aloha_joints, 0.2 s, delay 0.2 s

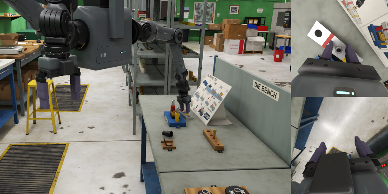R joints 2 127 -6 115 -70 32 118, 353 -497 480, 0 0 -100, 0 -100 0, 94. L joints -8 88 -80 71 -1 2 -7, 55 774 37, 2 26 -97, 99 -11 0, 41. Torso joints 626. Base. Camera 1008 -969 730, -58 76 -29, 79 61 3
[-0.144, 1.531, -1.389, 1.232, -0.009, 0.037, -0.120, 0.43, 0.041, 2.216, -0.102, 2.013, -1.219, 0.553, 2.066, 1.00, 0.626, 0.000, 0.000, 0.000]

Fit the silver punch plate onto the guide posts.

[-0.145, 1.531, -1.389, 1.233, -0.009, 0.037, -0.120, 0.01, 0.041, 2.216, -0.102, 2.013, -1.219, 0.553, 2.066, 1.00, 0.626, 0.000, 0.000, 0.000]
